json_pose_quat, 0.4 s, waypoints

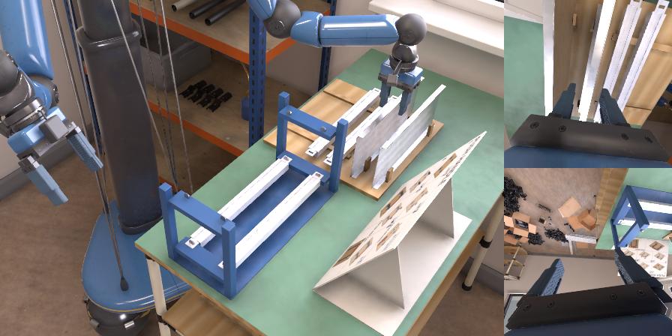R 606 -260 365, 51 31 -80, -64 76 -11, 94. L 471 578 151, -1 0 -100, -91 -41 1, 46. Camera 1384 -329 1070, -64 34 -68, 46 89 1
{"right": {"position": [0.606, -0.260, 0.365], "rotation": [0.308, -0.344, 0.885, 0.058], "gripper": 0.094}, "left": {"position": [0.471, 0.578, 0.151], "rotation": [0.004, 0.839, -0.544, -0.001], "gripper": 0.046}}

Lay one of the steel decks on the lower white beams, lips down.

{"right": {"position": [0.606, -0.261, 0.365], "rotation": [0.309, -0.344, 0.885, 0.057]}, "left": {"position": [0.471, 0.577, 0.123], "rotation": [0.002, 0.839, -0.544, -0.001]}}
